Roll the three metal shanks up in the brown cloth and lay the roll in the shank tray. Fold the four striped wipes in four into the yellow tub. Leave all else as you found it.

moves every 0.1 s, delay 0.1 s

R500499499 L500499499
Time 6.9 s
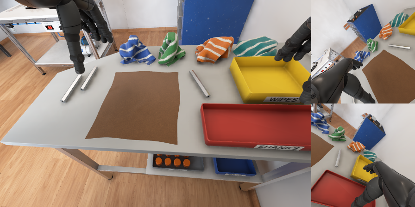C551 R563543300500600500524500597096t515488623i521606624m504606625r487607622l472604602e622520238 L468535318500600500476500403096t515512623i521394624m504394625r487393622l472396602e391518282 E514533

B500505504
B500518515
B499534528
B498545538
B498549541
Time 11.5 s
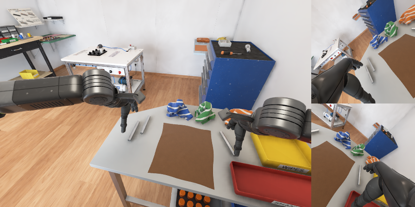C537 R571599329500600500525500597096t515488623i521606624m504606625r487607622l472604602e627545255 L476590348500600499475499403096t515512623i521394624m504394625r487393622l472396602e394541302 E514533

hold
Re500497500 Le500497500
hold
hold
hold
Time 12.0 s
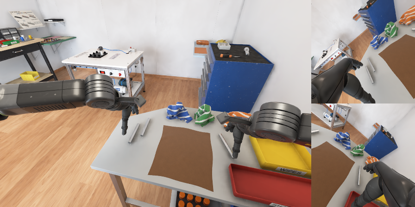C536 R571601330500600500525500597096t515488623i521606624m504606625r487607622l472604602e627546256 L477593349500600500475500403096t515512623i521394624m504394625r487393622l472396602e394542303 E514533

hold
E499501
E491514
E474540
E455569
E446583
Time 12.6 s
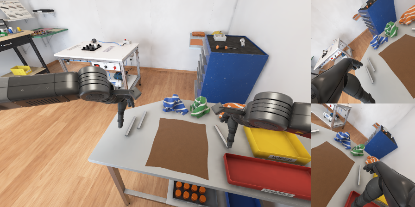C541 R566599334500600500520500598096t515488623i521606624m504606625r487607622l472604602e625544263 L470591349500600500480500402096t515512623i521394624m504394625r487393622l472396602e390540298 E511538

E452574
hold
hold
hold
hold
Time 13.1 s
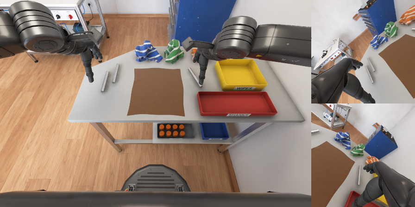C558 R544593349500600500501500600096t515488623i521606624m504606625r487607622l472604602e616538290 L448585345500600500499500400096t515512623i521394624m504394625r487393622l472396602e379534279 E500555

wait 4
Ri501500500r500495501
Rm501500500r500472499l501485506
Ri502500500m502500500r501440477l505454502
Rr502442452l507437477
Rr505468448l506454454
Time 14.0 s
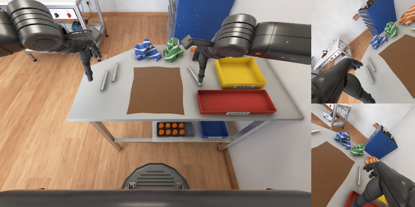C558 R544593349500600500501500600096t515488623i522605624m505606625r485572619l473584609e616538291 L448585345500600500499500400096t515512623i521394624m504394625r487393622l472396602e379534279 E500555

Rr502493472l504483460
Rl501499481
Rr500500498l500501494
Rr500500496l500500496
Li501500500r500505501
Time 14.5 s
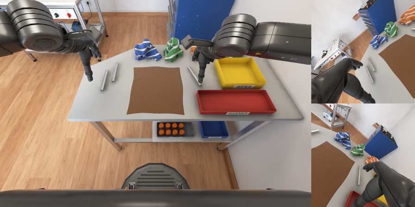C558 R544593349500600500501500600096t515488623i523606624m506606625r490540570l479538563e616538291 L448585345500600500499500400096t515512623i521394624m504394625r487393622l472396602e379534279 E500555

Lm501500500r500528499l501515506
Li502500500m502500500r501560478l505546502
Lr502558452l507563477
Lr504533448l506546454
Ll503518458
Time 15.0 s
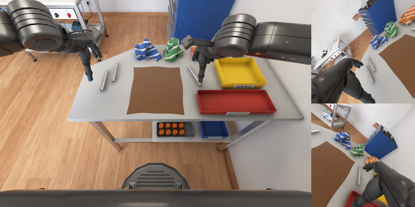C558 R544593349500600500501500600096t515488623i523606624m506606625r490540566l478539560e616538291 L448585345500600500499500400096t515512623i523395624m506394625r488453599l475444603e379534279 E500555

Ll500500480
Ll501500496
Lr500500499l501500498 B503500500
B513500500
Ll500499498 B527500500
